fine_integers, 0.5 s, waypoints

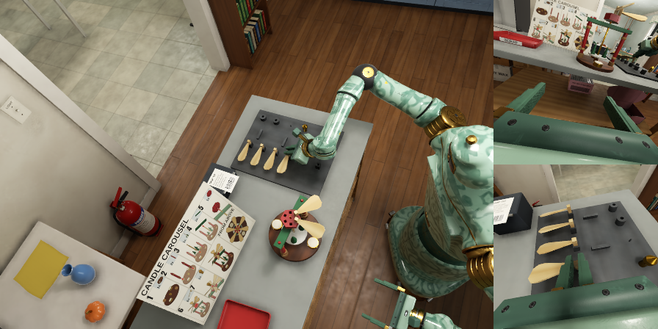R 666 -267 86, 65 -38 -66, -44 -90 8, 10. L 432 288 17, 87 -47 -17, -47 -88 3, 110. Base. Camera 598 398 1263, 18 -46 -87, -98 1 -20
66551,-26676,8605,25936,-5525,11409,996,43205,28845,1715,21110,-4994,17681,11000,0,0,0

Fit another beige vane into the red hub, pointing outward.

67767,-13083,21836,27113,-3319,12179,0,43218,28869,1689,21114,-4993,17678,11000,-6,-5,0
